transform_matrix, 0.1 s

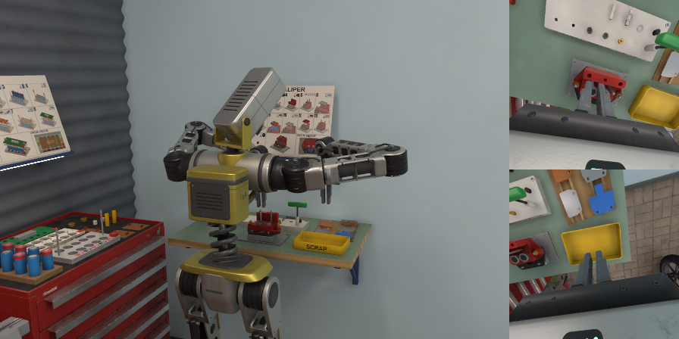R 322 -237 181, 14 1 -99, 4 -100 0, 9. L 350 37 133, 13 1 -99, 10 -100 0, 10. Base. Camera -1371 -723 651, 89 41 -20, 41 -91 -1
right matrix: 0.990 0.043 0.137 0.322 0.043 -0.999 0.008 -0.237 0.137 -0.002 -0.991 0.181; gripper: 0.009
left matrix: 0.986 0.099 0.132 0.350 0.098 -0.995 0.014 0.037 0.133 -0.001 -0.991 0.133; gripper: 0.010
base: 0.000 0.000 0.000

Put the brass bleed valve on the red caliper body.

right matrix: 0.990 0.042 0.137 0.322 0.042 -0.999 0.009 -0.237 0.137 -0.003 -0.991 0.181
left matrix: 0.948 0.304 0.091 0.369 0.302 -0.953 0.033 0.035 0.096 -0.004 -0.995 0.136
